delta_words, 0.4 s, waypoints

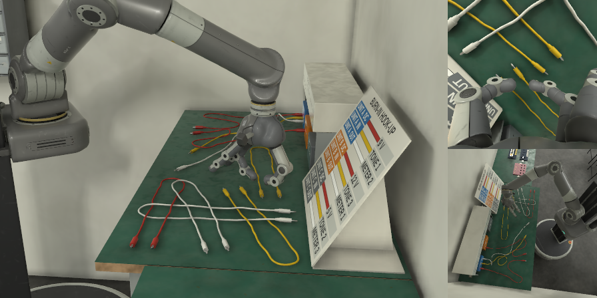R 91 525 1183, -1 100 1, -80 -1 60, 23, tips 0 -24 158, 30 125 157, 0 22 160, -30 123 159. Base. Camera 560, 0 35 94, 100 0 0

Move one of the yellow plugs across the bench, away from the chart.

R right 1 down 30 near 2 ccw 2 open 1t500500500i500500500m500500500r500503497 B500500500
